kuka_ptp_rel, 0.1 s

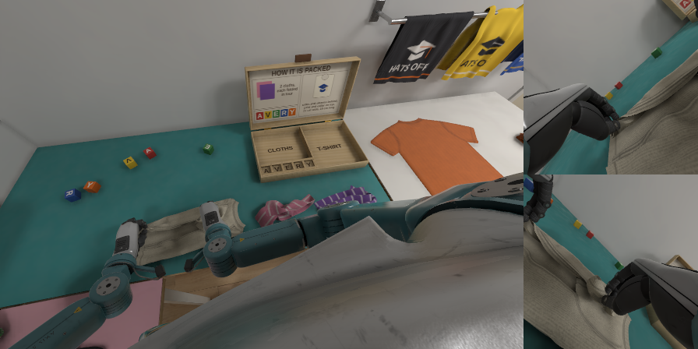R joints 27 9 -81 90 -35 -82 91, 407 4 811, 36 -3 -93, 93 -10 37, 0, tips 15 42 122, 21 56 125, 4 54 124. L joints 26 47 -75 99 -45 -48 105, 460 214 809, 50 -4 -87, -86 9 -50, 0, tips 16 -42 122, 21 -56 125, 4 -56 124. Torso joints 380. Base. Head -26 56. Camera 109 -32 1424, 50 -25 -83, -44 -90 0

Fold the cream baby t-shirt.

R: PTP_REL {A1 -0.01, A2 -0.04, A3 0.02, A4 0.15, A5 0.00, A6 -0.14, A7 -0.13}
R: GRIP(15.0)
R: SET_thumb({thumb_x 0.0, thumb_y 3.7, thumb_z 0.9})
R: SET_index({index_x -0.8, index_y -3.9, index_z -0.2})
R: SET_middle({middle_x 0.0, middle_y -4.4, middle_z 0.5})
L: PTP_REL {A1 -0.02, A2 0.35, A3 0.08, A4 0.50, A5 0.21, A6 -0.08, A7 -0.19}
L: GRIP(16.1)
L: SET_thumb({thumb_x -0.1, thumb_y -2.4, thumb_z 0.3})
L: SET_index({index_x 0.2, index_y 3.2, index_z 0.2})
L: SET_middle({middle_x 0.0, middle_y 3.5, middle_z 0.3})
